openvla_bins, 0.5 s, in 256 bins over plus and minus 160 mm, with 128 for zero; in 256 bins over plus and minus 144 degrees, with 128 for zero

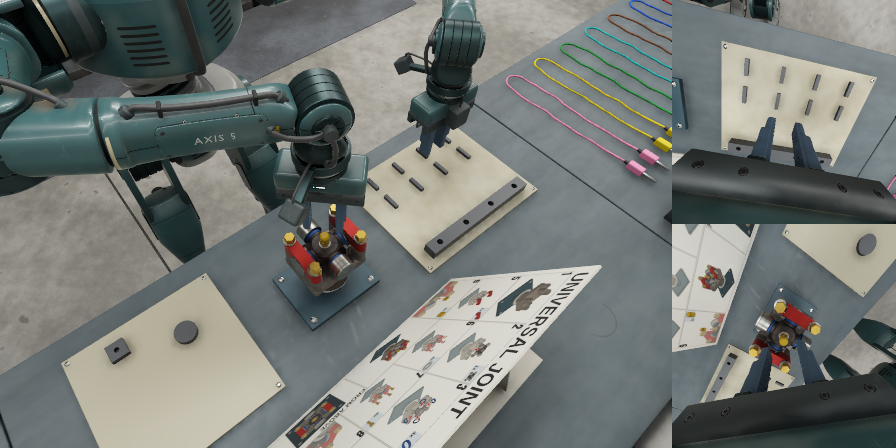R -18 -5 635, 0 55 83, -99 -9 6, 35. L 177 -147 821, 0 55 83, 80 -51 33, 24. Base. Camera 716, 1 -55 -83

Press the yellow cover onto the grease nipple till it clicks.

127 125 123 128 128 128 105 128 128 128 128 128 128 57 128 128 128
